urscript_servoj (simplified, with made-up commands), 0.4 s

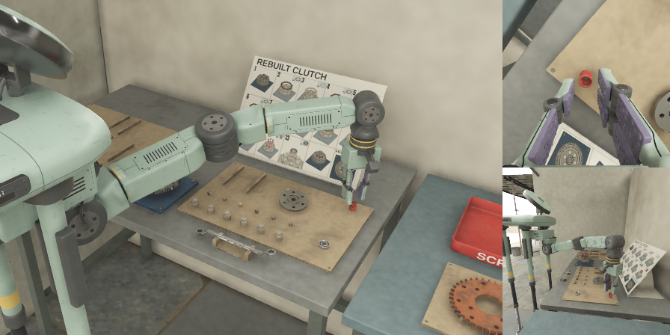R joints 15 105 97 36 76 98 78, 803 -379 52, 0 0 -100, -77 63 0, 28. Torso joints 584. Base. Camera -301 -855 856, 68 50 -53, 61 -79 3
servoj([0.2645, 1.8398, 1.6921, 0.6240, 1.3184, 1.7173, 1.3676])
rq_move(195)
set_torso([0.584])
set_base([0.000, 0.000, 0.0000])

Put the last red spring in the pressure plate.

servoj([0.2458, 1.8222, 1.6942, 0.6608, 1.3226, 1.6920, 1.3516])
